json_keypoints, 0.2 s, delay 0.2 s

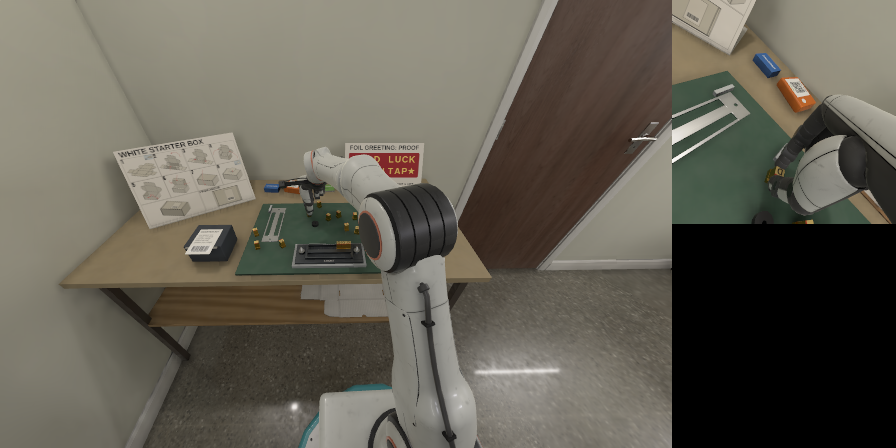R 760 230 55, 3 1 -100, 96 26 4, 0, tips 21 52 176, 23 81 178, 9 62 96, -14 57 85, -30 58 77. Base. Head -3 40. Camera 27 153 590, 77 -3 -64, -4 -100 0
{"arm": {"points": [755.9, 229.2, 175.3, 750.4, 227.8, 55.0, 769.7, 233.1, 55.8], "thumb": [21.0, 51.5, 175.8], "index": [23.1, 81.3, 177.5], "middle": [9.3, 62.2, 96.3], "ring": [-13.6, 57.4, 85.4], "little": [-29.8, 57.7, 76.7]}, "base": [0.0, 0.0, 0.000], "head": [-0.044, 0.697]}

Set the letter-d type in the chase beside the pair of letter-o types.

{"arm": {"points": [725.9, 216.4, 224.1, 717.5, 214.4, 104.0, 737.1, 218.6, 104.2], "thumb": [22.7, 63.0, 172.7], "index": [24.8, 68.9, 173.3], "middle": [9.3, 63.3, 89.7], "ring": [-14.6, 58.8, 80.1], "little": [-30.2, 59.1, 72.6]}, "base": [0.2, 0.0, 0.000]}
